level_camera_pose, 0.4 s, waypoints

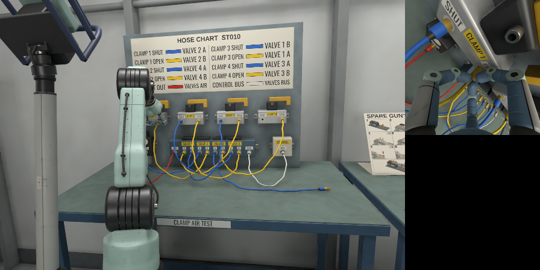R -227 204 1406, 15 74 65, 93 -32 15, 10, tips 0 -12 131, 13 8 130, -11 5 132. Base. Camera 463, -1 19 98, 100 4 0
R443551601515574565593468515010t500500500i500500500m500500500 B500500500

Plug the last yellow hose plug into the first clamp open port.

R444552602515574565593468515000t500505500i500500499m507497497
